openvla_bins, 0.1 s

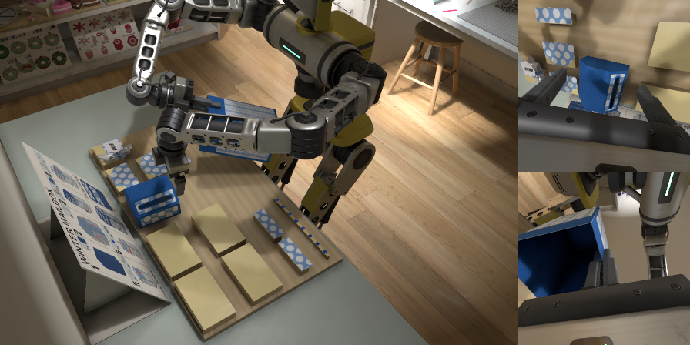R -116 -178 1323, 95 17 26, 29 -77 -57, 2. L -220 -2 1240, -16 48 86, 37 84 -40, 110. Base. Camera 1018, 2 -72 -70

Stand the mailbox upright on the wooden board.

134 122 123 117 104 145 0 117 139 129 133 125 125 255 128 128 128
